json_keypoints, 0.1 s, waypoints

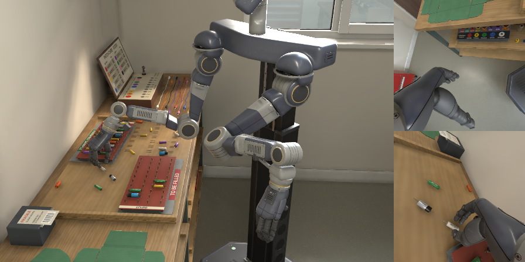R 494 -418 46, -1 0 -100, 100 0 -1, 18, tips 15 30 124, 24 64 126, 6 64 125, -10 40 66, -22 39 59. L 342 380 134, -42 0 -91, -91 0 42, 96, tips 15 12 123, 21 -106 124, 4 -106 125, -13 -107 122, -28 -104 102. Base. Camera 1194 1031 965, -58 -68 -44, -76 65 -1
{"right": {"points": [495.0, -417.8, 166.3, 475.0, -417.8, 46.4, 513.5, -417.7, 46.2], "thumb": [15.2, 30.1, 124.3], "index": [24.0, 63.6, 125.7], "middle": [6.5, 63.6, 125.1], "ring": [-10.1, 40.0, 66.1], "little": [-21.7, 39.1, 59.3]}, "left": {"points": [393.1, 379.4, 242.8, 289.7, 379.5, 158.6, 394.8, 379.7, 109.5], "thumb": [15.0, 12.0, 123.1], "index": [21.1, -105.7, 124.2], "middle": [4.0, -106.2, 125.3], "ring": [-12.6, -106.9, 121.5], "little": [-28.1, -104.4, 102.2]}, "base": [0.0, 0.0, 0.000]}

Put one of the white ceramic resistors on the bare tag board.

{"right": {"points": [497.2, -414.7, 146.3, 477.6, -414.7, 26.4, 516.0, -414.7, 26.2], "thumb": [15.4, 30.0, 124.3], "index": [24.0, 63.8, 125.7], "middle": [6.4, 63.7, 125.1], "ring": [-10.2, 40.2, 65.5], "little": [-21.3, 39.2, 58.4]}, "left": {"points": [393.1, 379.7, 243.1, 289.7, 379.8, 159.0, 394.8, 379.9, 109.9]}, "base": [-0.3, 0.7, 0.000]}
